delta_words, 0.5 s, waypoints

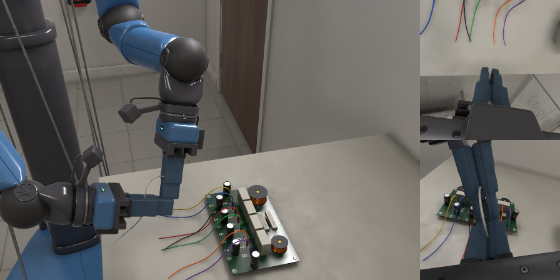R -79 531 531, 93 27 26, 35 -38 -86, 5. L -70 509 544, -13 89 -45, 35 -38 -85, 5. Camera 1502, 0 59 81, 100 0 0

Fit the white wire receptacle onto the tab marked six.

R right 0 tipaway 0 open 25 L right 0 tipaway 0 close 5
